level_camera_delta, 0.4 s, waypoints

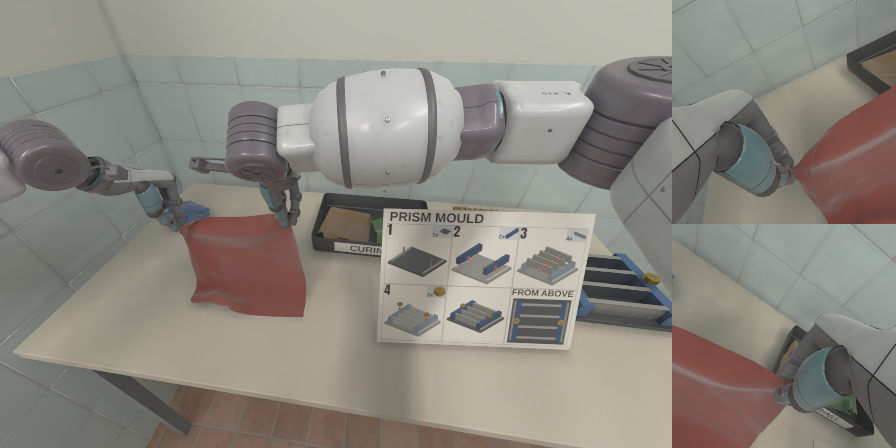R -113 371 461, 0 100 -1, 12 1 99, 0, tips 21 52 154, 30 67 156, 6 62 154. L -375 395 480, 14 99 -2, -10 -1 -99, 0, tips 21 -46 153, 26 -64 155, 9 -56 78. Base. Head 6 40. Camera 588, 0 64 77, 100 0 0

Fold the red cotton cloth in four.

R505532536500500500500t503528488i498479491m501493496 L504528532500500500500t504472489i504528487m500500500 B500500500
